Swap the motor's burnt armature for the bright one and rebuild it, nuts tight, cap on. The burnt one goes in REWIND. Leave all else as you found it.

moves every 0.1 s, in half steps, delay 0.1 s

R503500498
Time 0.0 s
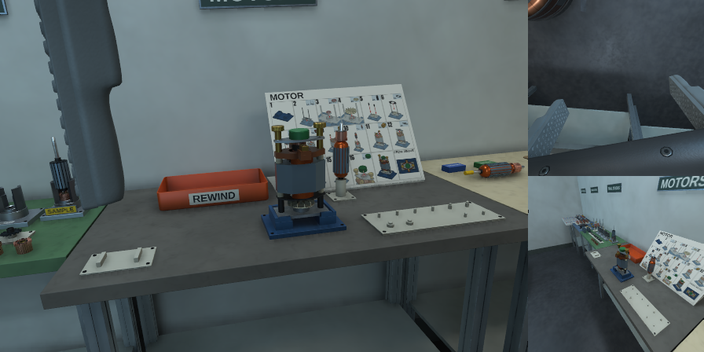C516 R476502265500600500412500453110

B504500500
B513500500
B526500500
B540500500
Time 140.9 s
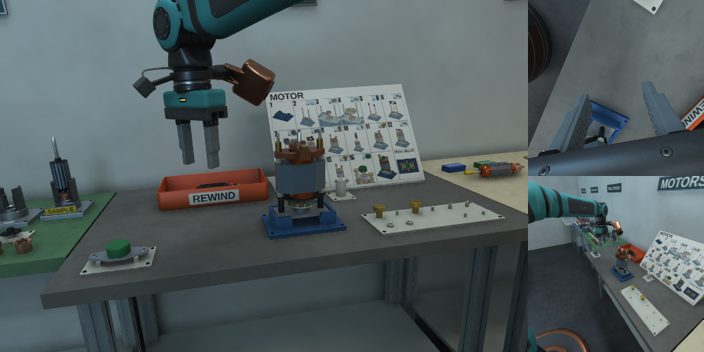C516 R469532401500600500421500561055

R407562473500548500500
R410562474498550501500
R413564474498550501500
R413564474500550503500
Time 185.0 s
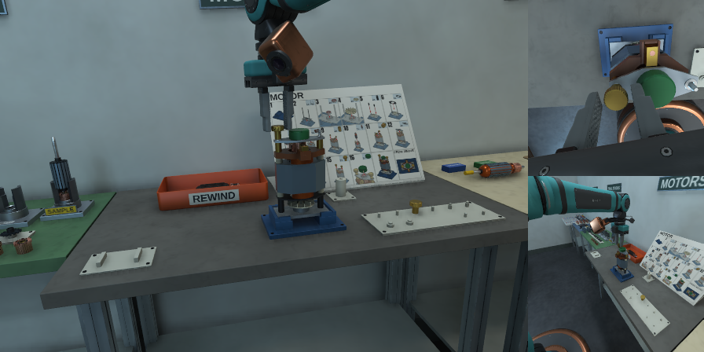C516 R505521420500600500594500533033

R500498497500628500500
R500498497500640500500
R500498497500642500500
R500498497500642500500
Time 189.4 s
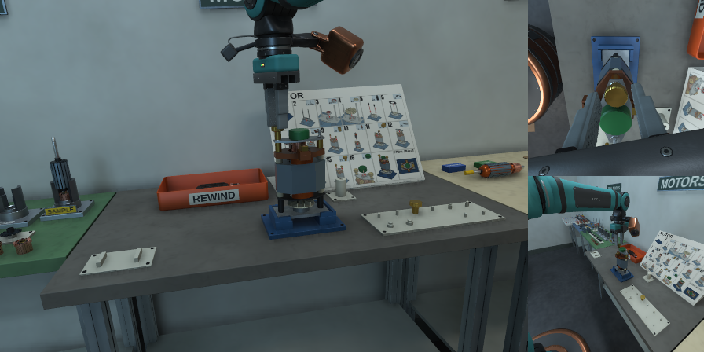C516 R505518420500600500459500591034

R560432504500456500500
R582448505500452500500
R598474506500450500500
R603498507500450500500
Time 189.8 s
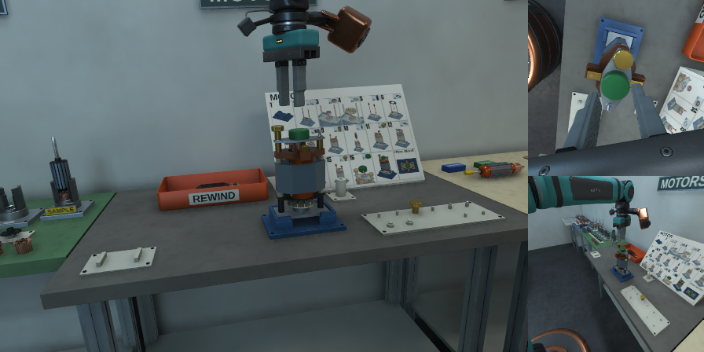C516 R514509421500600500438500579034

R603522507500450500500
R601540506500450500500
R597550504502450499500
R592558505502450499500
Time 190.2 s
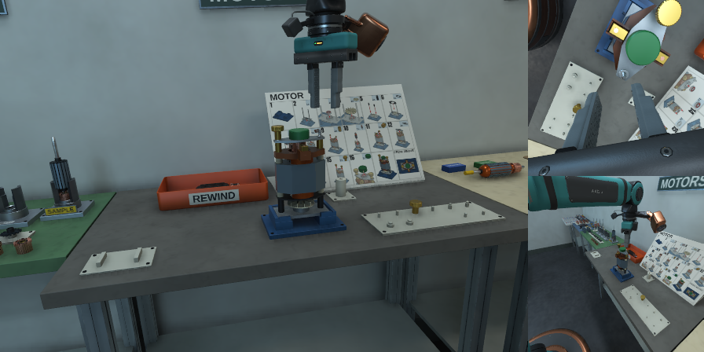C516 R530513422499600500419500558034

R588564506502450499500
R585568505502450499500
R582570505502448499500
R580572504500448500500
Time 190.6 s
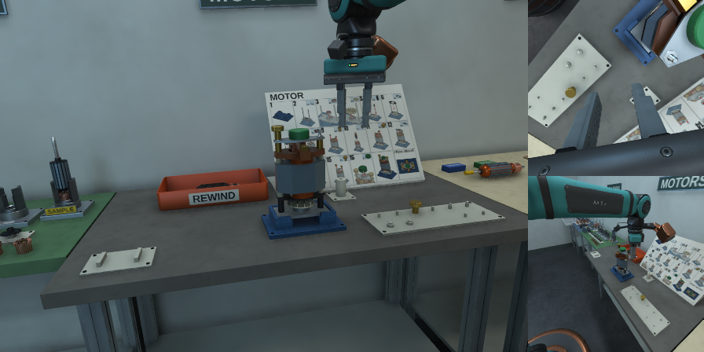C516 R545523424500600500406500533034

R580576504500450500500
R577578504500450500500
R575580505502450499500
R572578505502450499500
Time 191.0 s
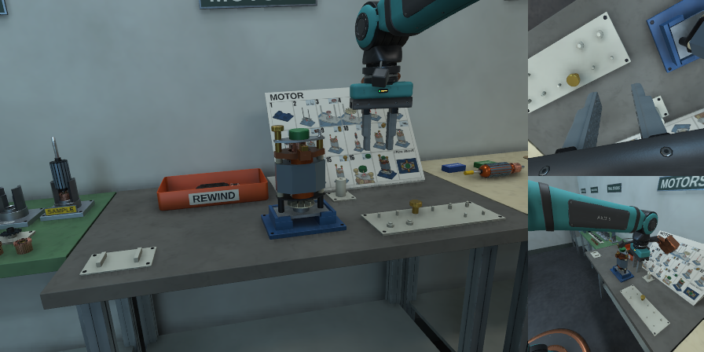C516 R557536425500600500400500505034

R572580505502450499500
R571582503500450500500
R568582503500450500500
R564578503500452500500
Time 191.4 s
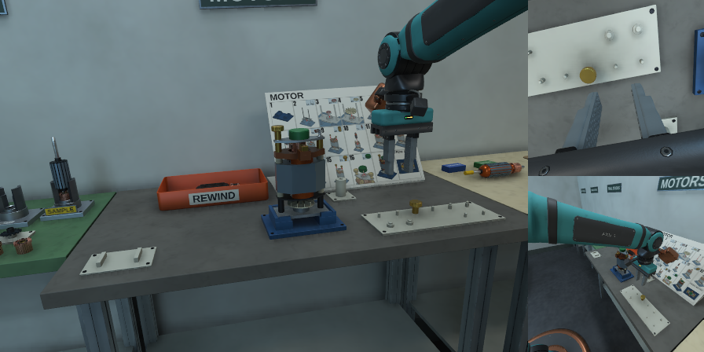C516 R569549426500600500403500476034

R551564503502462499500
R540546501502472499500
R522526499502484499500
hold
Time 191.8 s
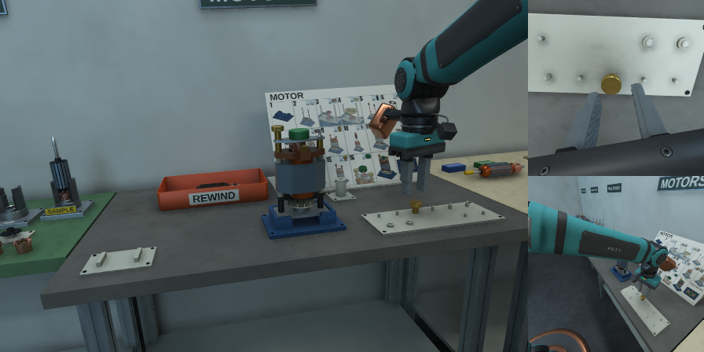C516 R577560427500600500410500456034

R503502498
hold
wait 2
R499510498
R499522498
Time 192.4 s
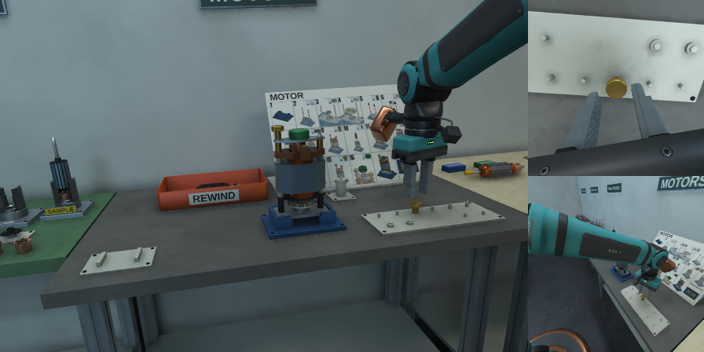C516 R578561426500600500411500455034

R499532498
R499532498
R500522497
hold
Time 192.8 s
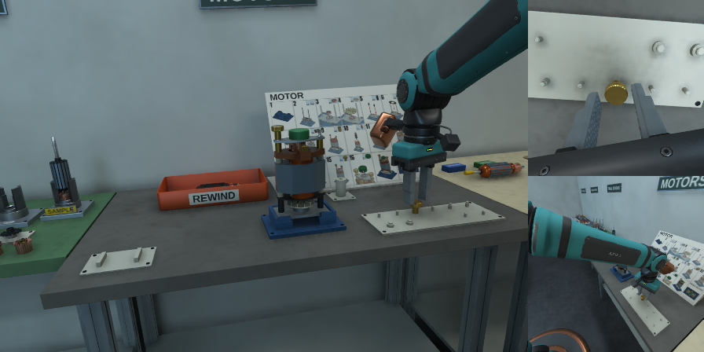C516 R578565427500600500411500455034

hold
hold
R499498498500500500466
hold
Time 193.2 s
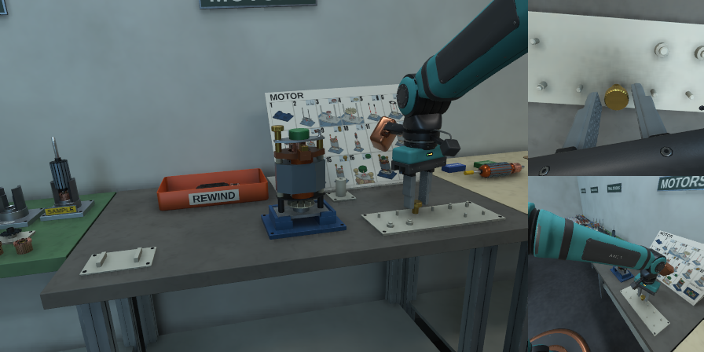C516 R578567426500600500411500455033

hold
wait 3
R500482497500494500500
R497462500500486500500
R483432497500476500500
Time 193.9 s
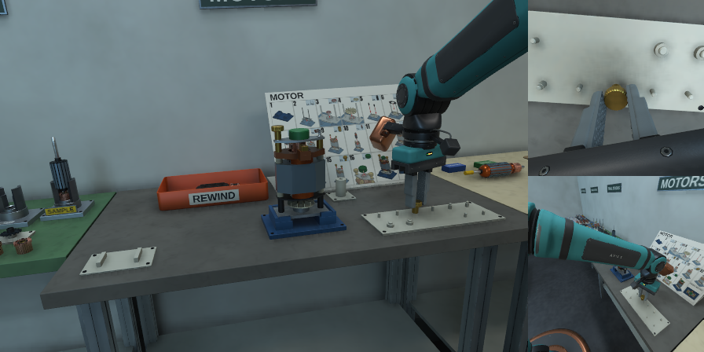C516 R578566426500600500411500453024

R463408497501466502500
R439392494501458502500
R424384493500452500500
R411384493500448500500
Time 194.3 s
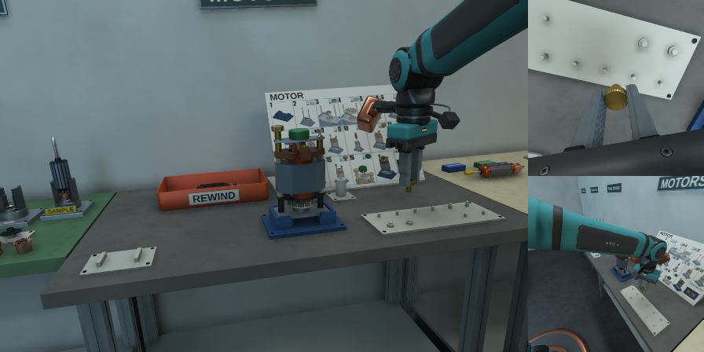C516 R572552426500600500422500438024

R407388493500448500500
R401394492500448500500
R397398493498450501500
R391402492498450501500
